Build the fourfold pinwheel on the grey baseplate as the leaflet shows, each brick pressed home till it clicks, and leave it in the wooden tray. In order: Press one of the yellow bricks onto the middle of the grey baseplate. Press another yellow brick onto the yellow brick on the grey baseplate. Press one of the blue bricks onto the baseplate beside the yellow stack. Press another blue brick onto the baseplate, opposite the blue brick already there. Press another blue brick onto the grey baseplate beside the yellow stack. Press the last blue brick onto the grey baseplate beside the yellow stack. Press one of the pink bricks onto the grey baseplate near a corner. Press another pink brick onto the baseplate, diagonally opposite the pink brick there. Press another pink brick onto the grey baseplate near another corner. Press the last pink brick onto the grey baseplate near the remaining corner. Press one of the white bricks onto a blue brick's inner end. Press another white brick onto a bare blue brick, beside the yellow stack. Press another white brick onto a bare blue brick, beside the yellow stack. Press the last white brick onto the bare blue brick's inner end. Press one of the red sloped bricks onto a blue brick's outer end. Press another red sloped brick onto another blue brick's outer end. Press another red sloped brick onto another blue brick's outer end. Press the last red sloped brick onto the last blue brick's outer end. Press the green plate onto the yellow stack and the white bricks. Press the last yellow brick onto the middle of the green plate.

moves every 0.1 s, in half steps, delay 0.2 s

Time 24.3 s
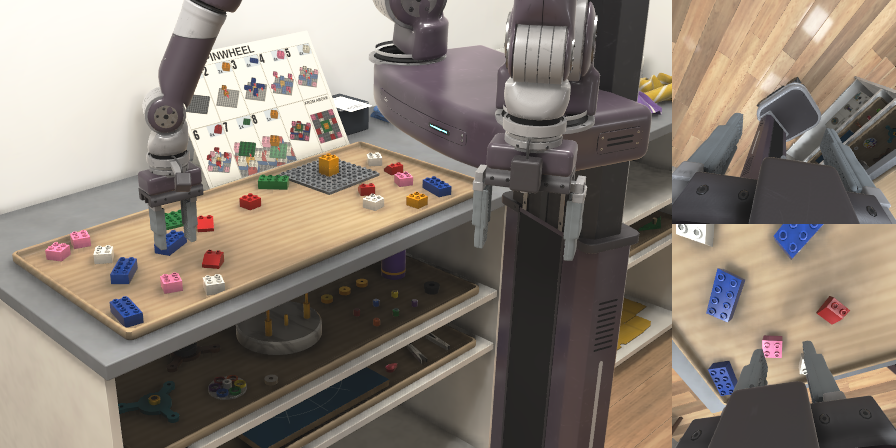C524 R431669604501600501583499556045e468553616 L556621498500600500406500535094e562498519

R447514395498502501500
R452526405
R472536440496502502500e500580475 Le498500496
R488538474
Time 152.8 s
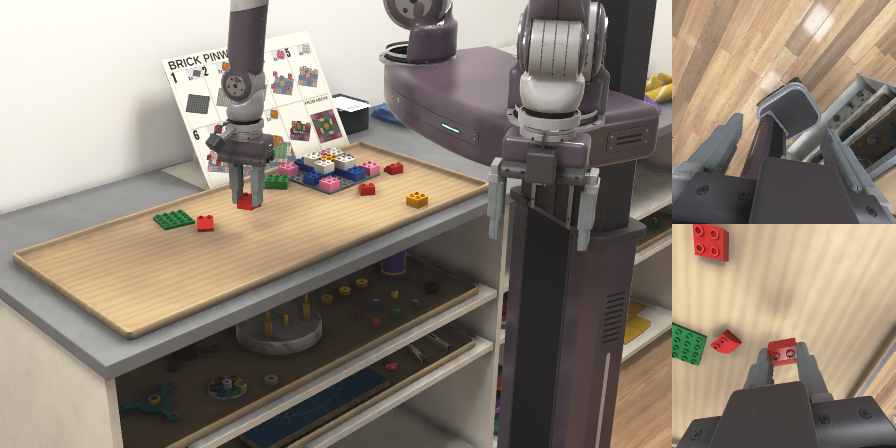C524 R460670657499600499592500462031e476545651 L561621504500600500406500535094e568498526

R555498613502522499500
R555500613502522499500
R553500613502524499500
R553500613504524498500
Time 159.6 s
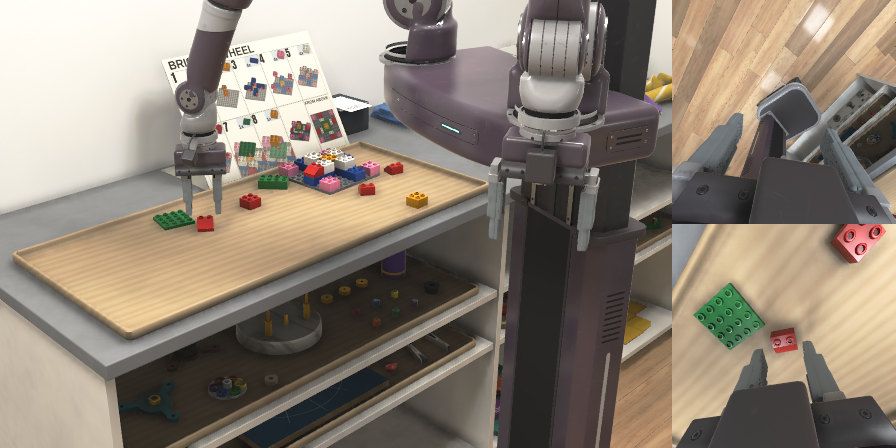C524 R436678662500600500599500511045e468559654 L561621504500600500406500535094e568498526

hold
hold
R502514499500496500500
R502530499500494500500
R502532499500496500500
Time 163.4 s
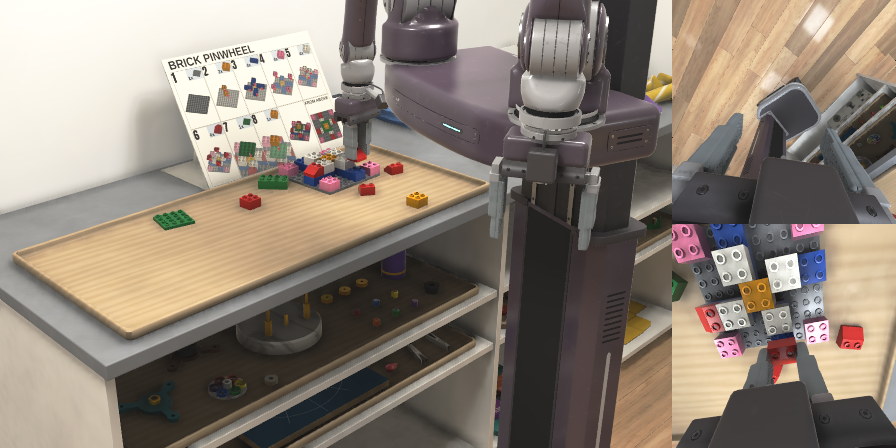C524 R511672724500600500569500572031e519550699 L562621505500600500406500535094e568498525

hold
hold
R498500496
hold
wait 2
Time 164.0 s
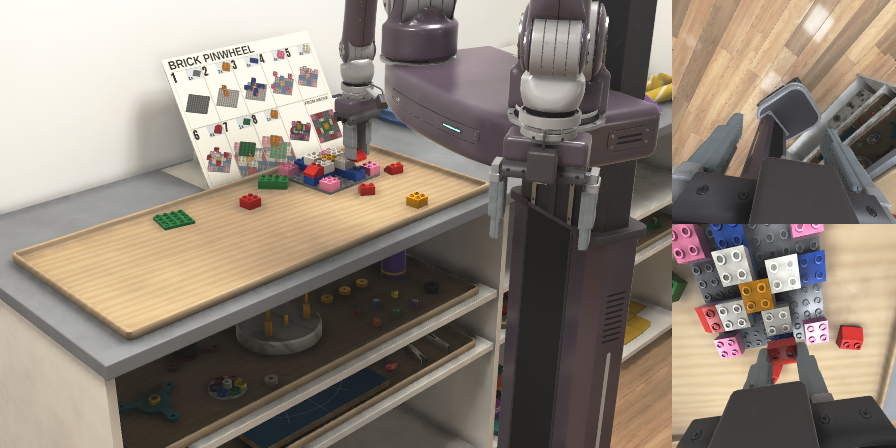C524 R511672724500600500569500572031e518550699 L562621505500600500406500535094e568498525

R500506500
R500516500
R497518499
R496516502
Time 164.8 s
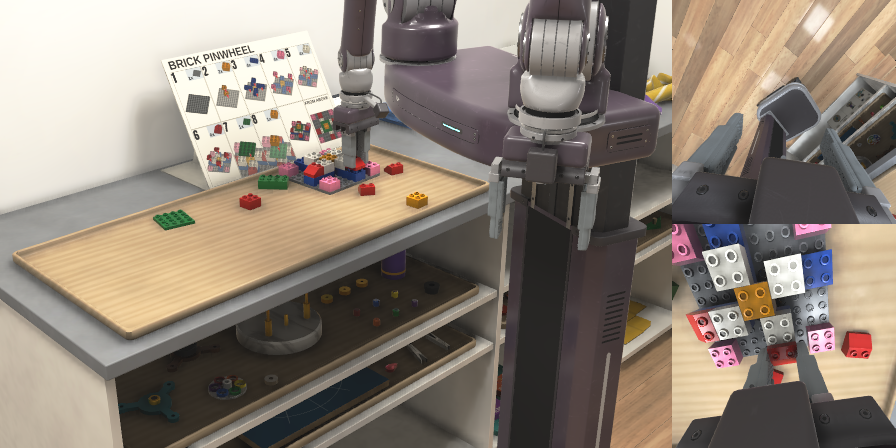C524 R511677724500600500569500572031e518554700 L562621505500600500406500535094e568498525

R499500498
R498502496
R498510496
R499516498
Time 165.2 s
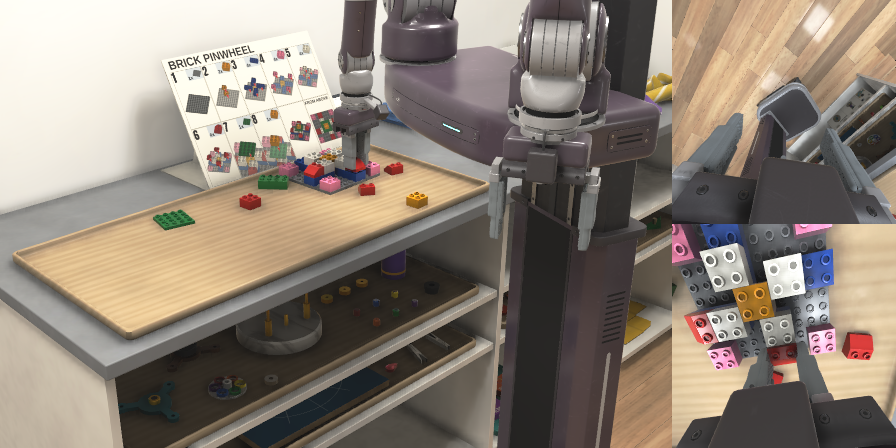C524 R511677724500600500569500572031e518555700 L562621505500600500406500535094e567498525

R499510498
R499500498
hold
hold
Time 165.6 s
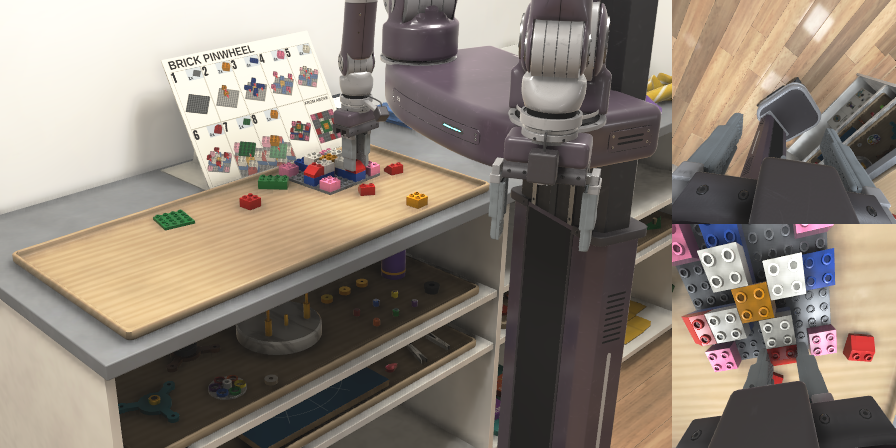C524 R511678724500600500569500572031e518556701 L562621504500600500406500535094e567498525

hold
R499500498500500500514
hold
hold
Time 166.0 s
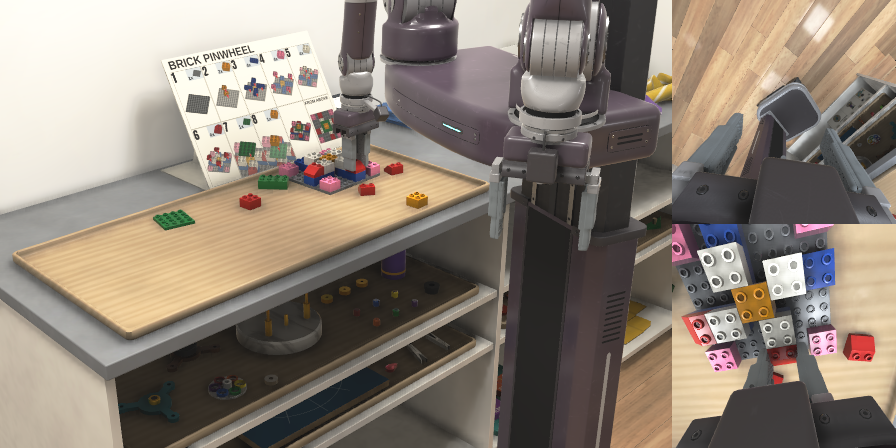C524 R511678724500600500569500572031e518556701 L562621504500600500406500535094e568498525

hold
R501494497
R501476497
R502460492500502500500
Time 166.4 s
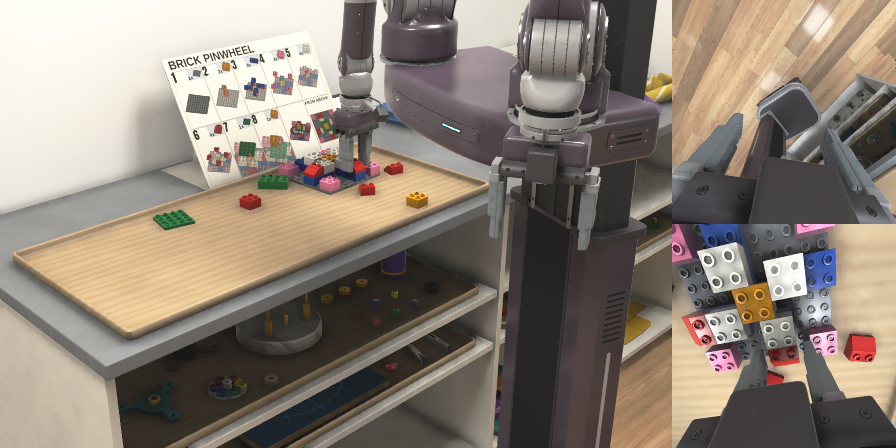C524 R510678724500600500569500572045e518556701 L562621505500600500406500535094e568498525

R510464472500516500500
R517478452500532500500
R520492446500550500500
R519502446500562500500
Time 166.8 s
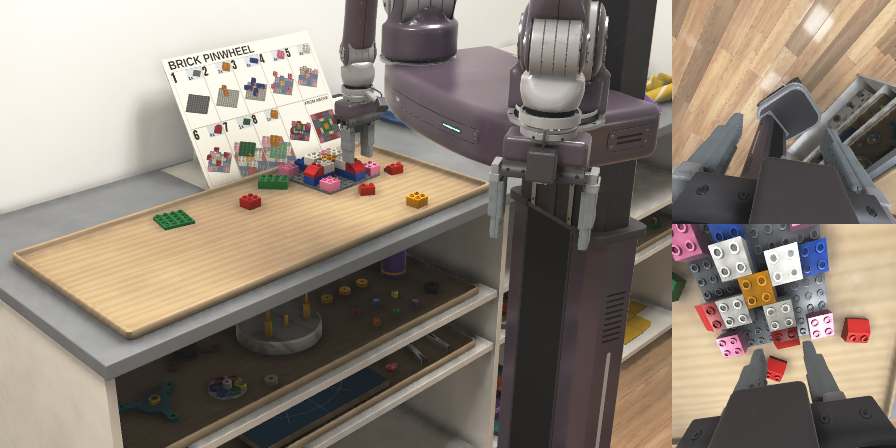C524 R512672720500600500575500566045e518550699 L562621505500600500406500535094e568498525

R516512455500564500500
R512518464498558501500
R508524477498536501500e504522498 Le499500498
R502526492500514500500e501526497 Le498500496
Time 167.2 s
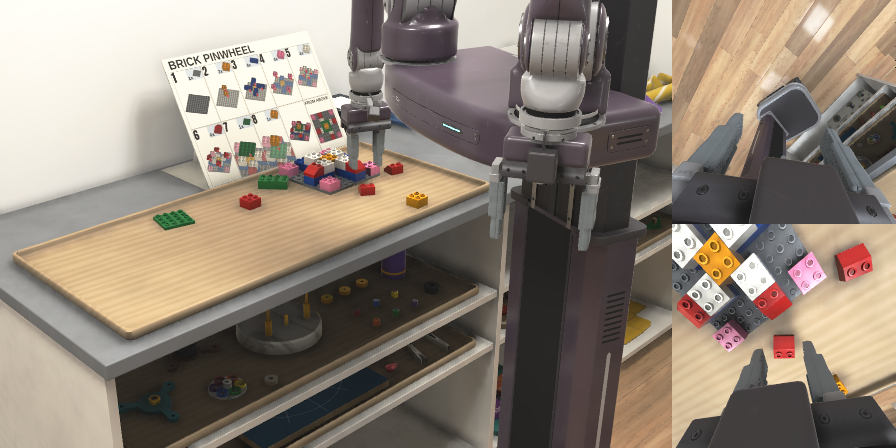C524 R516673709500600500596500527045e520547696 L562621504500600500406500535094e568498525

R501516497e499518498
Re498506501
hold
hold
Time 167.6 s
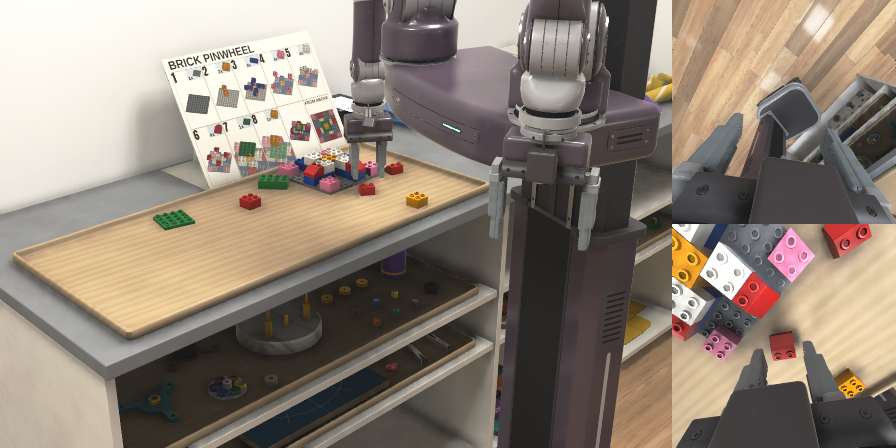C524 R516678708500600500599500516045e520552696 L562621505500600500406500535094e567498525

R496514497
R495530496e496532497 Le499500498
R498532496e499534494 Le498500496
R499524498e501526493 Le498500496
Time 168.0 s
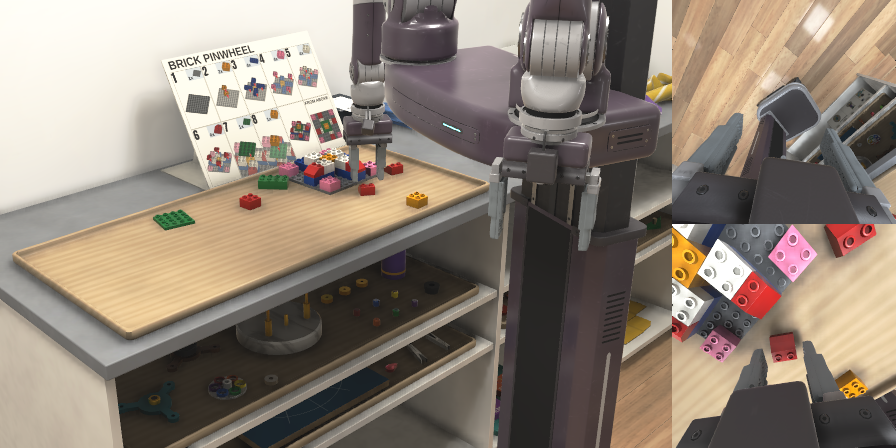C524 R516680707500600500599500516045e520553696 L562621504500600500406500535094e567498525

hold
R501502497
hold
hold
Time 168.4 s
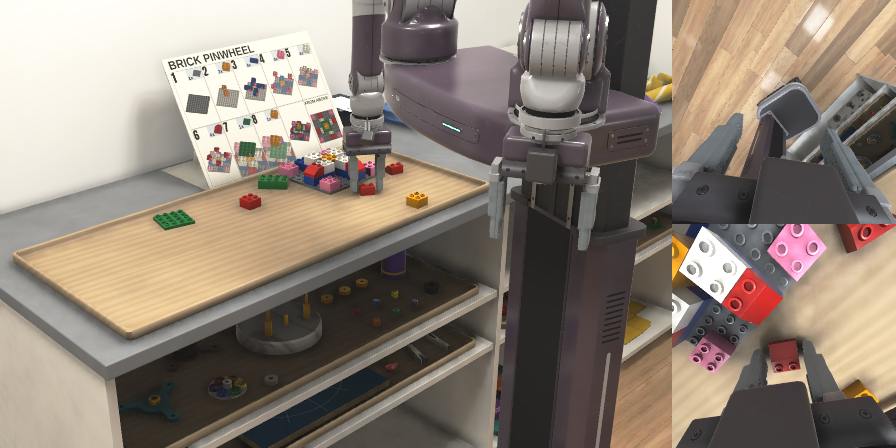C524 R516684707500600500599500516045e520559695 L562621505500600500406500535094e567497524

R500498500500500500460
R500498500500500500460
R499498498500500500461
hold
R500496500
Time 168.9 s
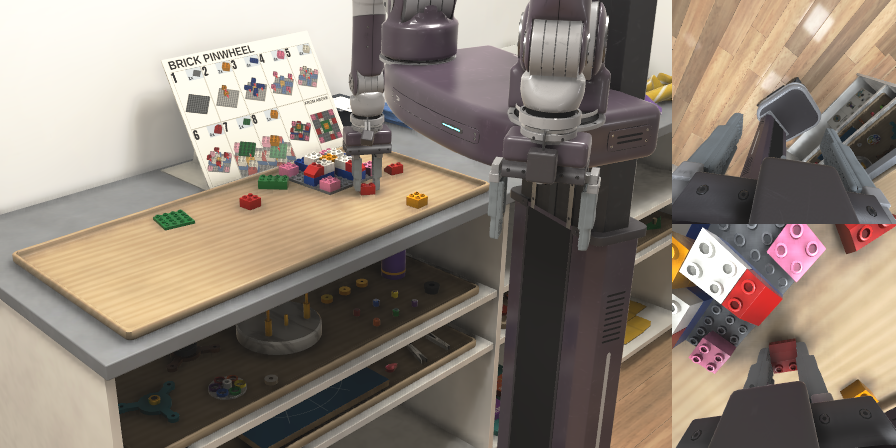C524 R516684707500600500599500516030e520559695 L562621505500600500406500535094e567497524

R500478500
R499454503500504500500
R494428519500522500500
R489418538500540500500
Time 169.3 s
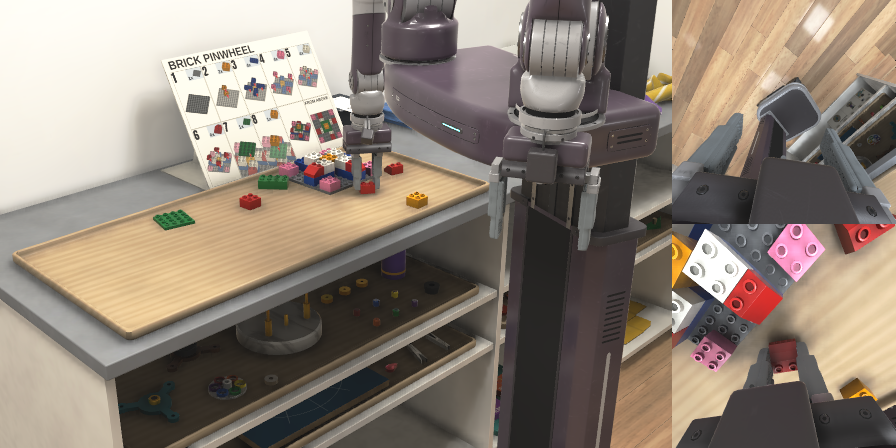C524 R516682707500600500599500516031e520557694 L562621505500600500406500535094e567497524

R482442567497556499500
R474472594498566501500
R470492608500570500500
R470500608500568500500
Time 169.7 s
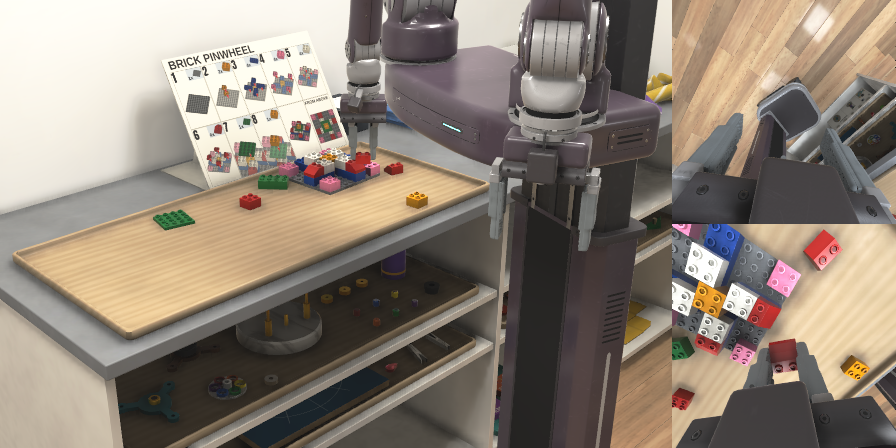C524 R514668716500600500599500489031e520545694 L562621504500600500406500535094e567497524

R473506600501562502500
R476508586503554501500
R484516559503532501500
R490520531503512501500
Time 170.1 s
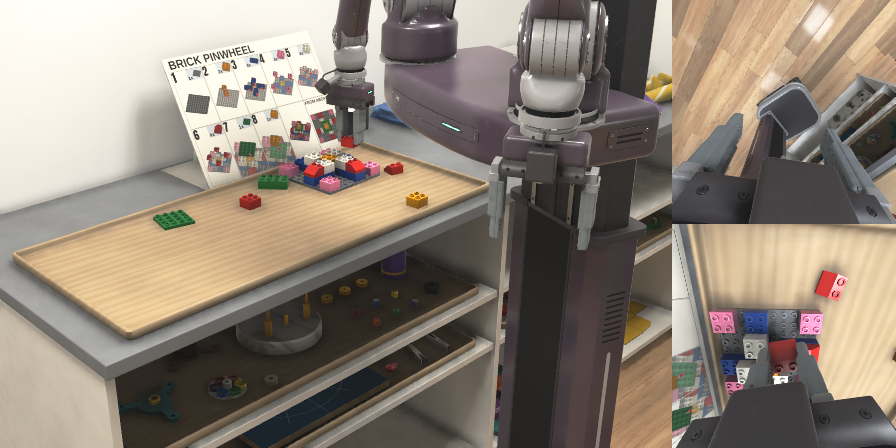C524 R507668739500600499582499442031e518553702 L562621505500600500406500535094e567497524

R496514509
R500504500
hold
hold
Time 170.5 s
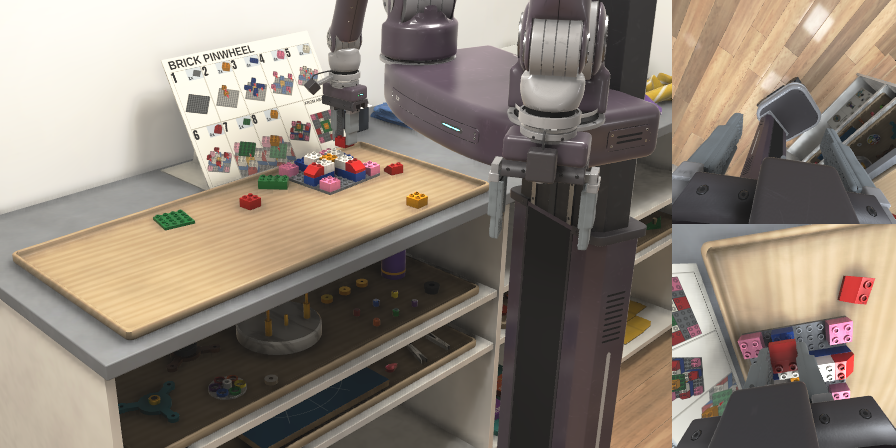C524 R505672747500600499572499431031e517561705 L562621505500600500406500535094e567497524

R499506498
R496514497
R496518497
R498516496
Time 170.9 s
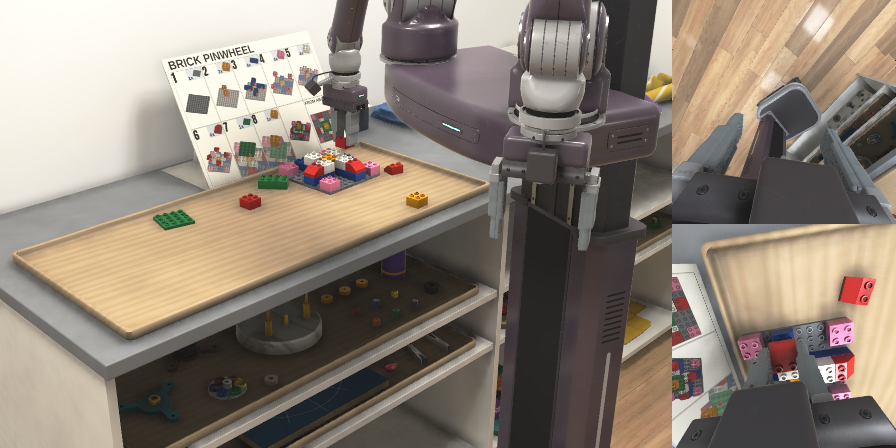C524 R505672747500600500572500431031e517562705 L562621505500600500406500535094e567497524

R498512496
R498510496
hold
R499500498
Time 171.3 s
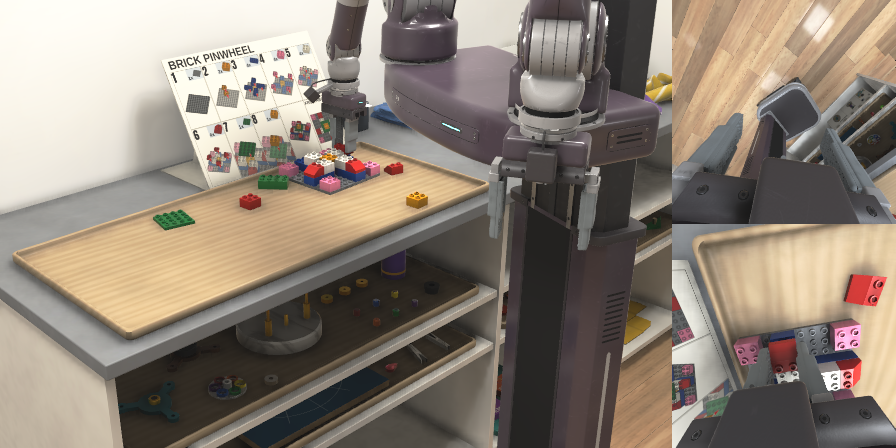C524 R504676747500600500572500431031e516565705 L562621505500600500406500535094e567497524

R501500497
R503502496
R501510497
R501516497
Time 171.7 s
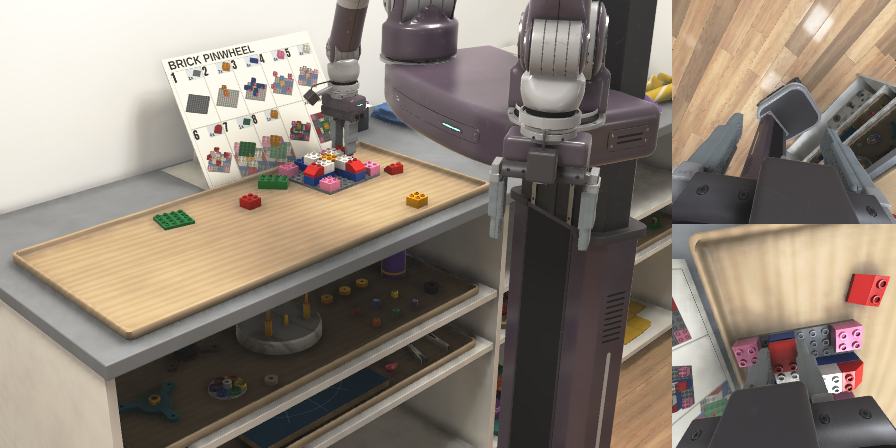C524 R504677747500600500572500431031e516566706 L562621505500600500406500535094e567497524

R501510497500500500500
R501500497
hold
hold
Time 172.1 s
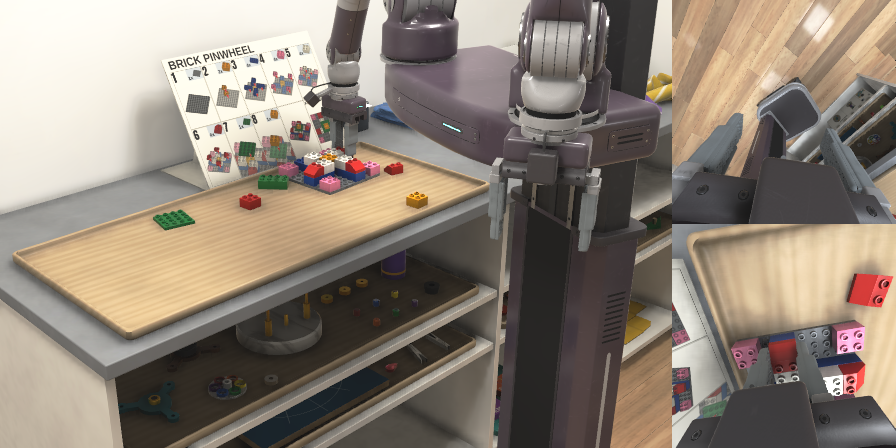C524 R504678747500600500572500431031e516567706 L562621504500600500406500535094e567497524

hold
R501500497500500500514
hold
hold
hold
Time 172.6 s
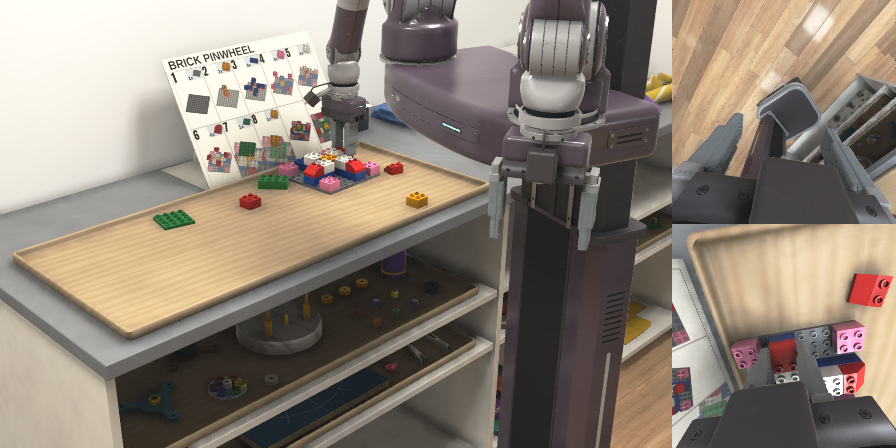C524 R504678747500600500572500431032e516566706 L562621505500600500406500535094e567497524

R499492498
R499474498
R504456498
R523460492500496500500
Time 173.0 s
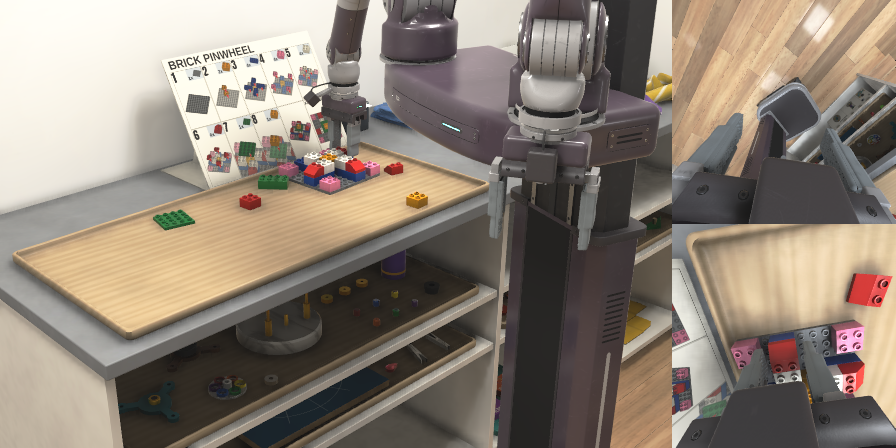C524 R504677747500600500572500431045e516566706 L562621505500600500406500535094e567497524

R544476485500486500500
R552490483500466500500
R549496482499448498500
R549498485499436498500
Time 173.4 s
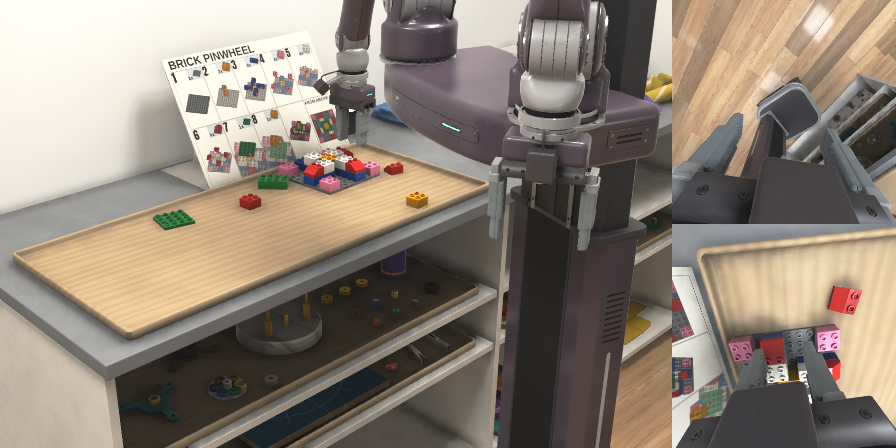C524 R510671745500600501578501437045e519558704 L562621505500600500406500535094e567497524

R549498485499430498500
R548500483502428499500e529496491 Le499500498
R546502484502428499500
R542504486499428498500
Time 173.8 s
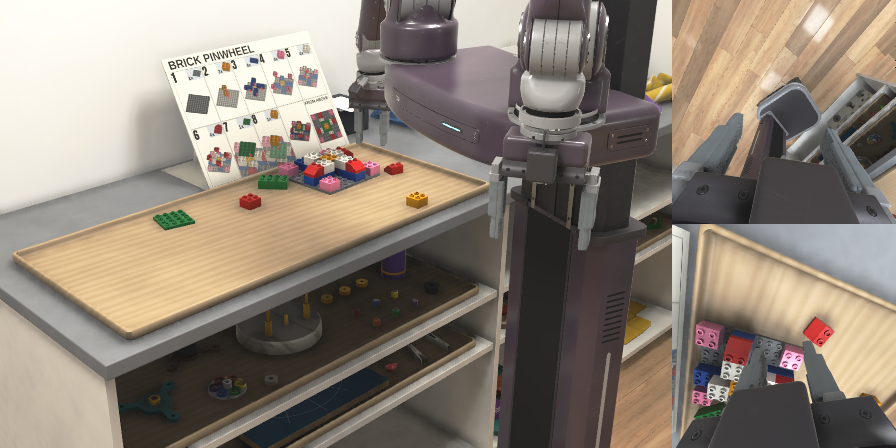C524 R521671742500600500598500481045e526556704 L562621505500600500406500535094e567497524

R540508485499430498500
R530514488501440497500
R523518492501452497500
R513522495500472500500
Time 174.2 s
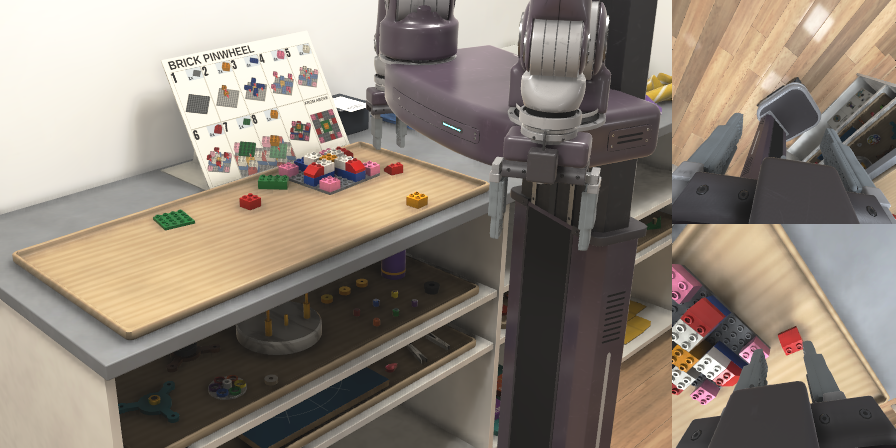C524 R530672739499600500595500533045e532556703 L562621505500600500406500535094e567497524

R505524497
R501516497
hold
hold
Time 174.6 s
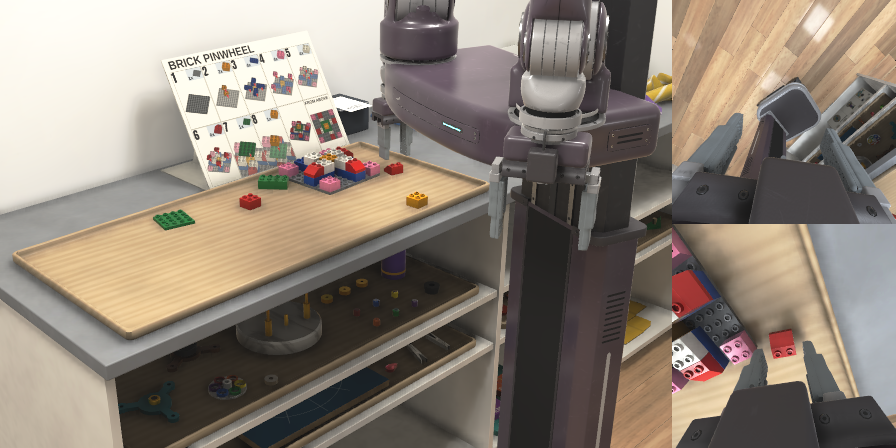C524 R532678738499600500587501549045e534560704 L562621505500600500406500535094e567497524

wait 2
R497510499500496500500
R495522498499494498500
R496524497
R499518498502498499500
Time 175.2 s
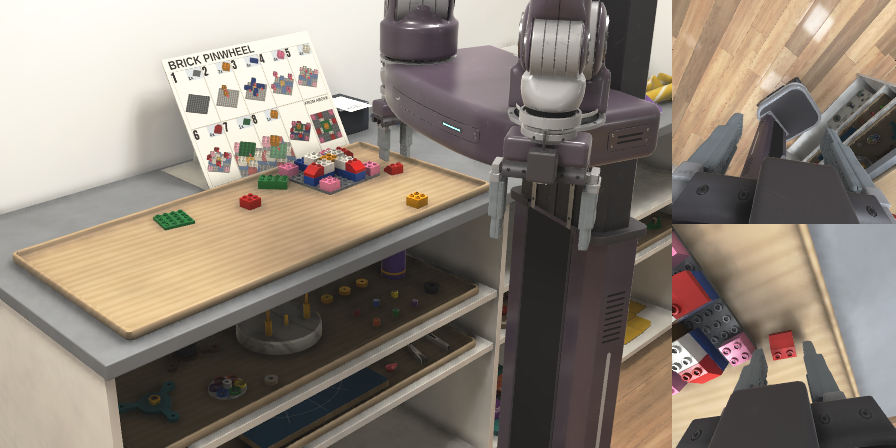C524 R532679739500600500587500549045e534561704 L562621505500600500406500535094e567497524

R499508498
hold
R501498497
hold
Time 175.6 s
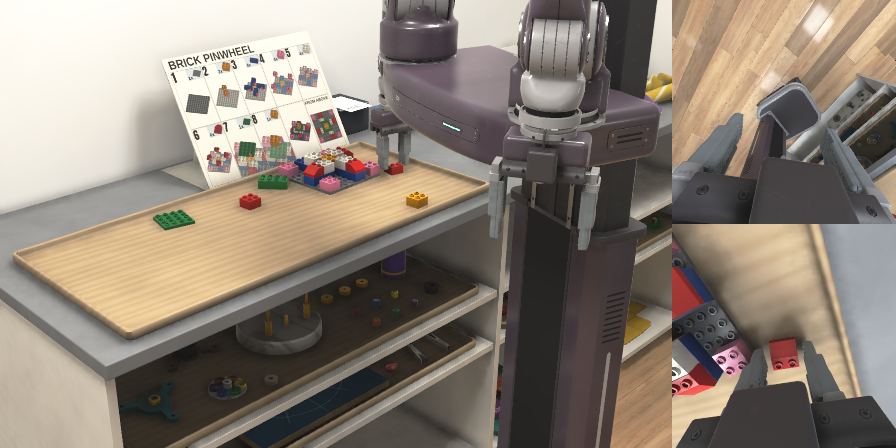C524 R532683739500600500586500551045e533565705 L562621505500600500406500535094e567497524

R499498498500500500460
R499498498500500500460
R500498500500500500470
hold
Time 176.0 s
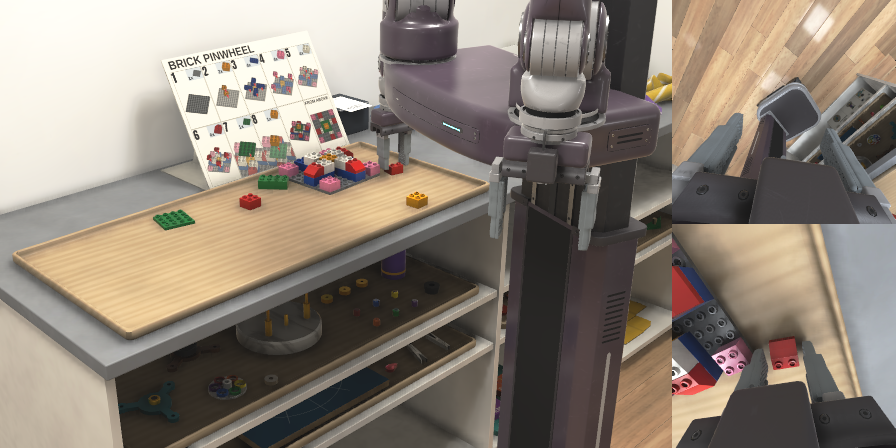C524 R532683738500600500586500551030e533565705 L562621505500600500406500535094e567497524

R499494498
R498474496
R490450499
R464432501500494500500
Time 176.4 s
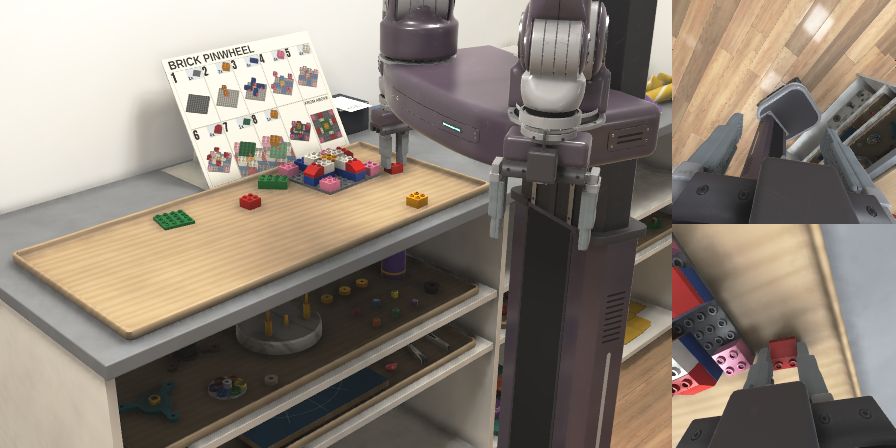C524 R532683739500600500586500551031e533565705 L562621505500600500406500535094e567497524

R433430503498486501500
R402454504498482501500
R382484505498482501500
R374498508501480502500
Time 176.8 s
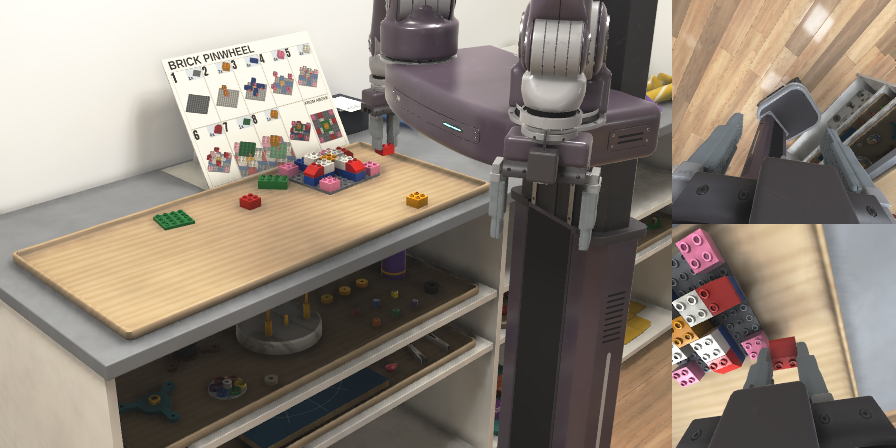C524 R525670739500600500583499555031e529554702 L562621505500600500406500535094e567497524

R376500507501480502500
R381500504499482503500
R394502501499484503500
R421506502501490502500
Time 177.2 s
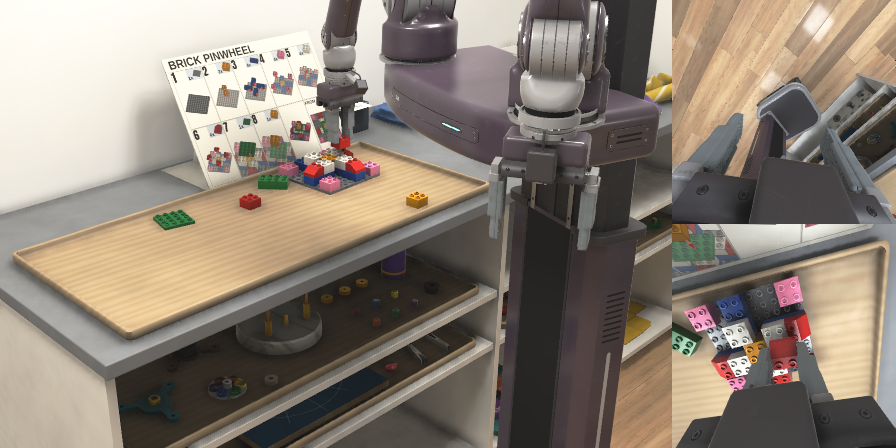C524 R499668741501600500575499567031e513555701 L562621505500600500406500535094e567497524

R451510502501496502500
R478508501
R493502499
hold
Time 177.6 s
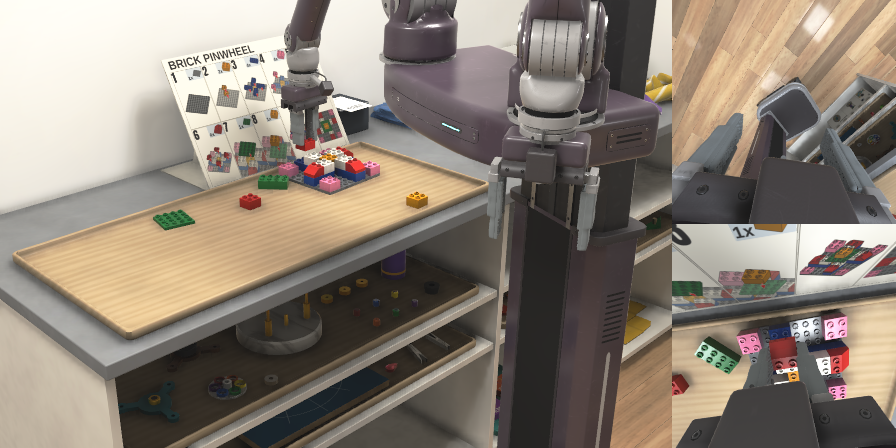C524 R482670741501600500569500572031e503561700 L561621505500600500406500535094e567497524

hold
R504506498
R505516497
R504518495
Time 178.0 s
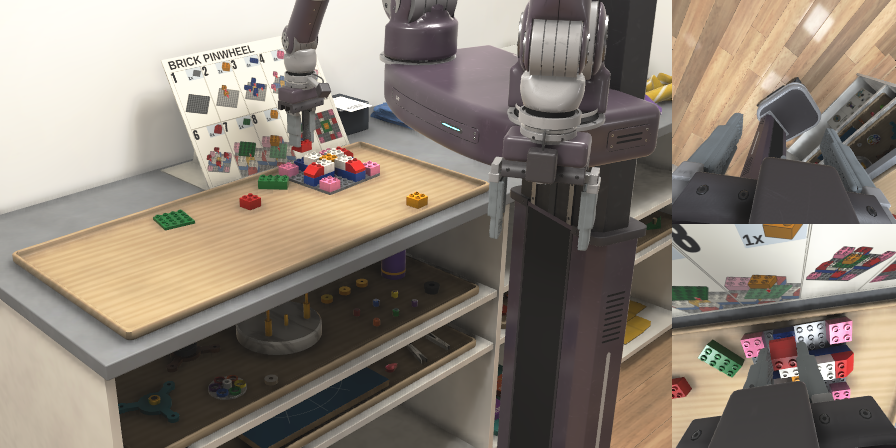C524 R481670741500600500569500572031e503561700 L562621505500600500406500535094e567497524

R504516495
R504512495
R501508497
R501506497
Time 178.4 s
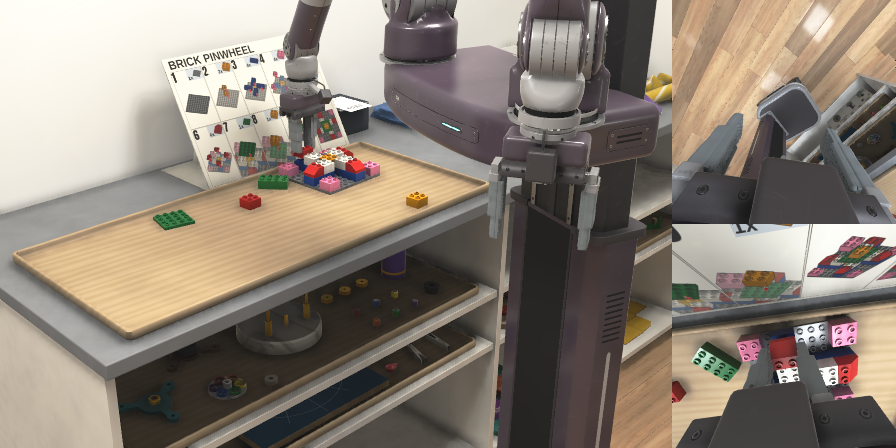C524 R482674741500600500569500572031e503564701 L562621505500600500406500535094e567497524

R501502497
hold
R504502500
R504510498
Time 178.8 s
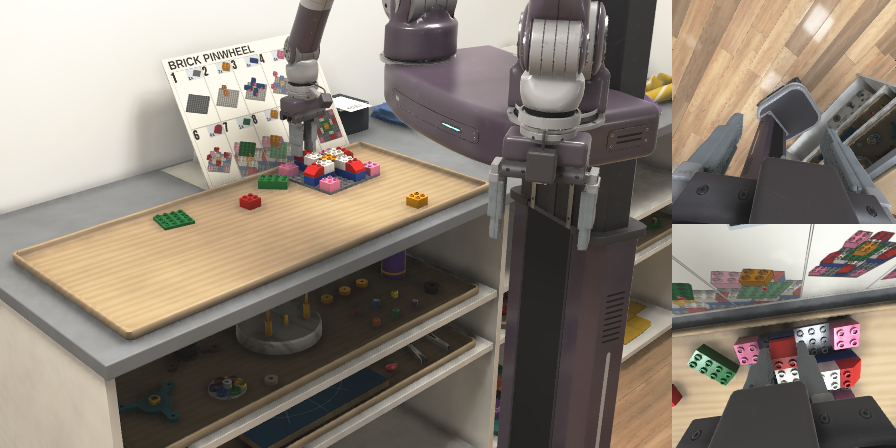C524 R482676741500600500569500572031e503566701 L562621505500600500406500535094e567497524

R501516497
R501510497
R501500497
hold
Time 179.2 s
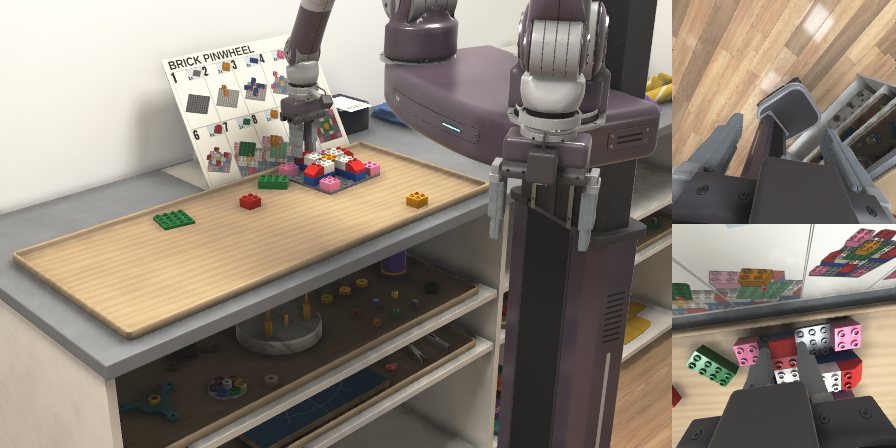C524 R482677741500600500569500572031e503567701 L562621504500600500406500535094e567497524

hold
hold
R502500499500500500539
hold
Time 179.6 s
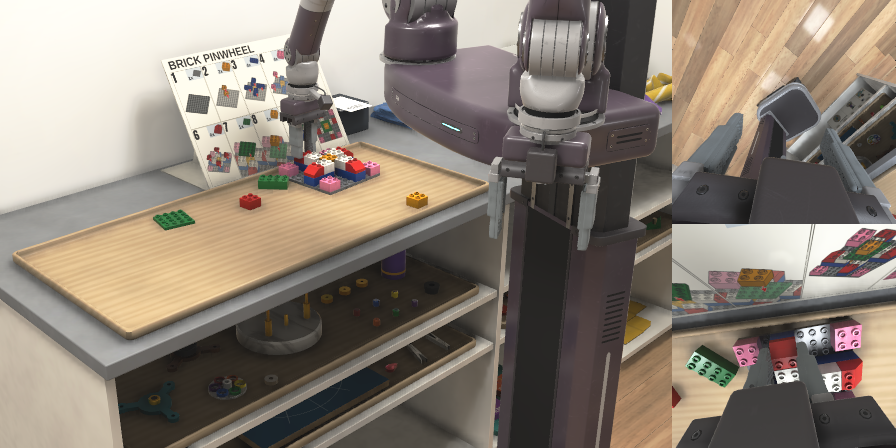C524 R482677741500600500569500572031e503566701 L562621505500600500406500535094e567497524

hold
R501496497
R497484495
R492464489
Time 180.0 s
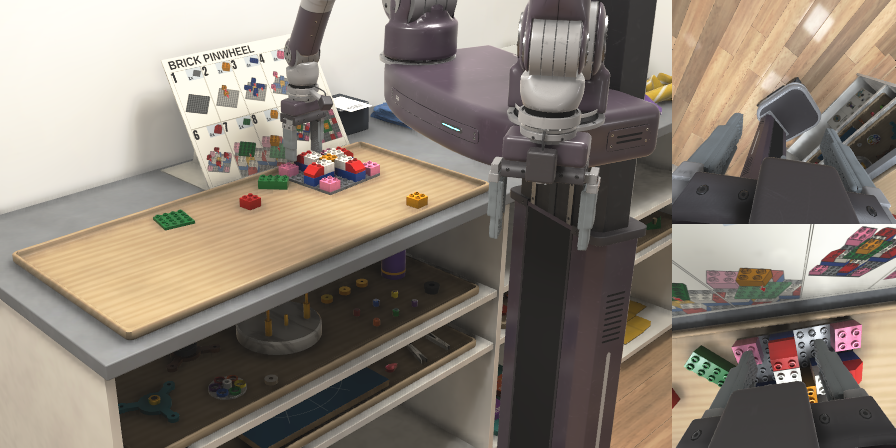C524 R482677741500600500569500572070e503567701 L562621505500600500406500535094e567497524

R474456469
R446466439500504500500
R427482417497506499500
R418492408497508499500
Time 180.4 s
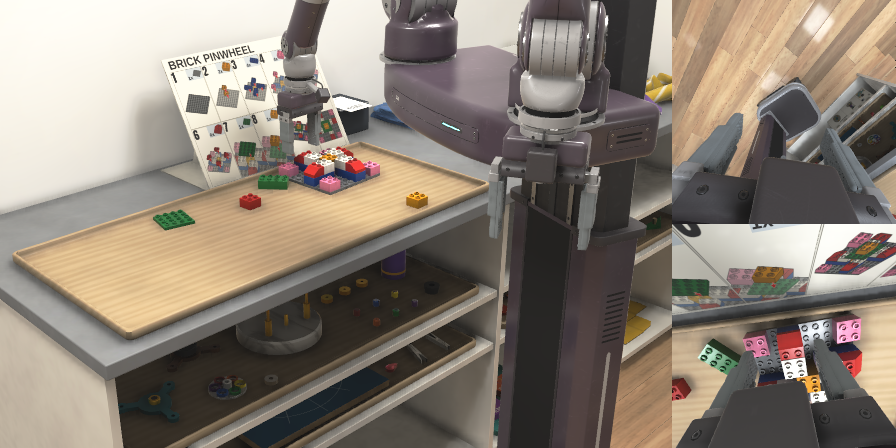C524 R479671738500600501569500572070e501561699 L562621505500600500406500535094e567497524

R414498406498510501500
R416498405498512501500
R418498406498512501500
R417498407498512501500
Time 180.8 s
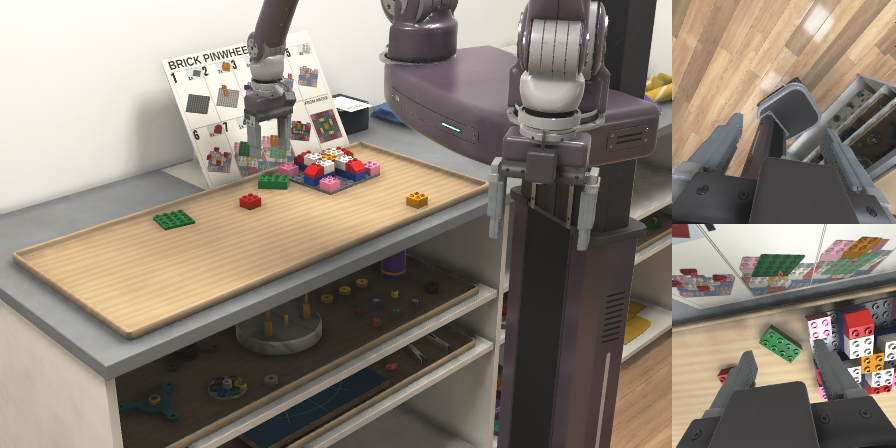C524 R462669719500600501574499568070e490556688 L561621505500600500406500535094e567497524

R417500407498512501500
R417500407498512501500
R417500407499510503500
R417500407499510503500
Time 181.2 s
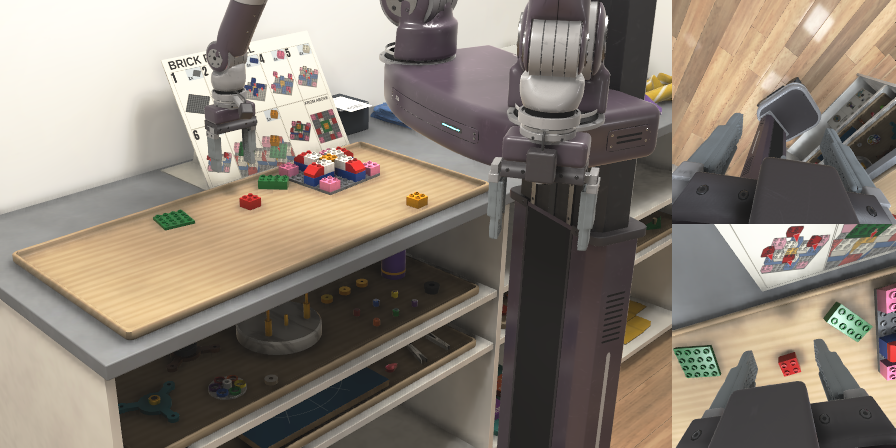C524 R445669699501600500579499561070e479556676 L561621504500600500406500535094e567497524

R420508409498510501500
R426520415498508501500
R445532437
R473538467497502504500
